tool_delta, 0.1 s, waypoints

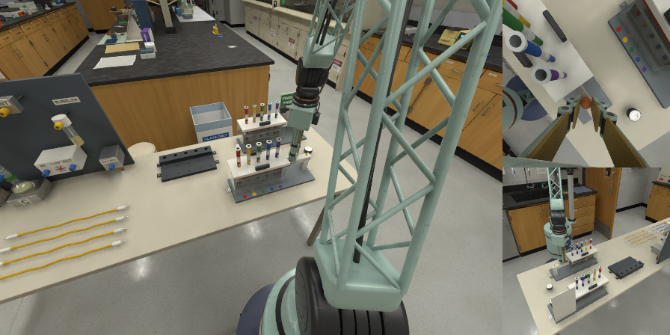R 188 552 631, 0 100 0, 40 0 92, 26. Base. Camera 682, 0 71 70, 100 0 0

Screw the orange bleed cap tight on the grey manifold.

R499499500500500577474 B500500500
